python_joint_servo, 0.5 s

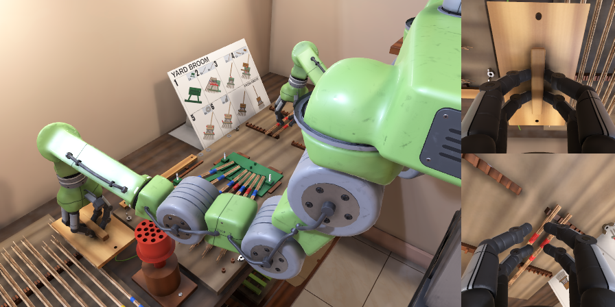R joints 28 -12 85 38 50 -127 -18, 511 -398 86, 18 1 -98, 79 60 15, 15, tips 18 -16 147, 18 16 147, -18 15 147, -18 -15 146. L joints 14 25 49 35 126 141 22, 610 331 94, 0 0 -100, 0 100 0, 11, tips 19 13 146, 18 -15 146, -18 -15 146, -18 13 146. Torso joints 657. Base. Camera -34 554 748, 52 -61 -60, -77 -64 -2
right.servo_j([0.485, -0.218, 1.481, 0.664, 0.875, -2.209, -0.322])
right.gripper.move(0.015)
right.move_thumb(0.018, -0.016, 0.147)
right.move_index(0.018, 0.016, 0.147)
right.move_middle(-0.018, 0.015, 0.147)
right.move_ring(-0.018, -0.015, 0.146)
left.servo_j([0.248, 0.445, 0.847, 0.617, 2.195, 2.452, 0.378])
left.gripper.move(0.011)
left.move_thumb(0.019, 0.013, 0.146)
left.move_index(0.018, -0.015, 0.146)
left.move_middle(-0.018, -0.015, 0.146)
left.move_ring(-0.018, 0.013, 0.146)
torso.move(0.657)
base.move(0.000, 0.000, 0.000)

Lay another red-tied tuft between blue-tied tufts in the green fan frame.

right.servo_j([0.709, 0.216, 1.205, 0.391, 0.817, -2.011, -0.048])
right.move_ring(-0.018, -0.016, 0.146)
left.servo_j([0.247, 0.444, 0.850, 0.616, 2.193, 2.455, 0.376])
left.gripper.move(0.000)
left.move_thumb(0.019, -0.009, 0.134)
left.move_index(0.017, 0.016, 0.129)
left.move_middle(-0.019, 0.014, 0.131)
left.move_ring(-0.019, -0.017, 0.130)
